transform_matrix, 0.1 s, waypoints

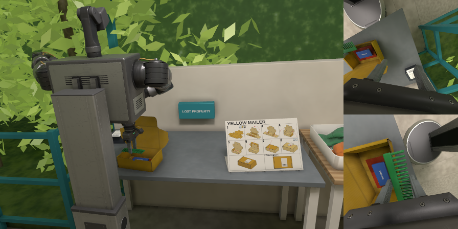R 341 19 931, -1 0 -100, -99 12 1, 45. L 430 302 1124, 14 1 -99, 56 82 8, 69. Base. Camera -975 -597 1624, 91 25 -33, 24 -97 -8
right matrix: -0.118 -0.993 -0.007 0.341 -0.993 0.118 -0.002 0.019 0.003 0.007 -1.000 0.931; gripper: 0.045
left matrix: -0.813 0.564 0.141 0.430 0.571 0.821 0.005 0.302 -0.113 0.084 -0.990 1.124; gripper: 0.069
base: 0.000 0.000 0.000

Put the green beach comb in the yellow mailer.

right matrix: -0.128 -0.992 0.002 0.410 -0.992 0.128 -0.003 0.021 0.002 -0.003 -1.000 0.906; gripper: 0.035
left matrix: -0.812 0.567 0.139 0.430 0.573 0.819 0.005 0.302 -0.111 0.083 -0.990 1.125
